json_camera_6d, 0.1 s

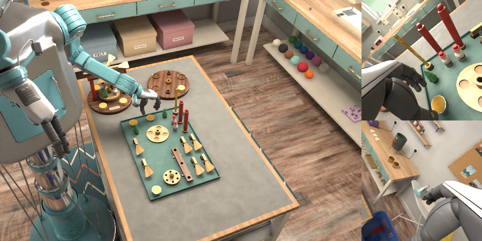R -292 33 766, -4 69 73, 71 54 -46, 96, tips 15 -12 123, 21 106 124, 4 106 125. L -143 -51 1594, -4 68 73, -81 41 -42, 50, tips 15 -14 125, 24 -79 125, 7 -79 126. Base. Camera 1208, 4 -68 -73
{"right": {"position": [-0.292, 0.033, 0.766], "rotation": [0.708, -0.493, 0.506, 0.705, 0.536, -0.464], "gripper": 0.096, "thumb": [0.015, -0.012, 0.123], "index": [0.021, 0.106, 0.124], "middle": [0.004, 0.106, 0.125]}, "left": {"position": [-0.143, -0.051, 1.594], "rotation": [0.585, 0.608, -0.537, -0.810, 0.405, -0.424], "gripper": 0.050, "thumb": [0.015, -0.014, 0.125], "index": [0.024, -0.079, 0.125], "middle": [0.007, -0.079, 0.126]}, "base": [0.000, 0.000, 0.000]}

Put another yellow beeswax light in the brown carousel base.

{"right": {"position": [-0.292, 0.033, 0.766], "rotation": [0.708, -0.493, 0.506, 0.705, 0.536, -0.464], "gripper": 0.096, "thumb": [0.015, -0.012, 0.123], "index": [0.021, 0.106, 0.124], "middle": [0.004, 0.106, 0.125]}, "left": {"position": [-0.143, -0.048, 1.597], "rotation": [0.585, 0.608, -0.537, -0.810, 0.405, -0.424], "gripper": 0.050, "thumb": [0.015, -0.014, 0.125], "index": [0.024, -0.080, 0.125], "middle": [0.006, -0.079, 0.125]}, "base": [0.000, 0.000, 0.000]}
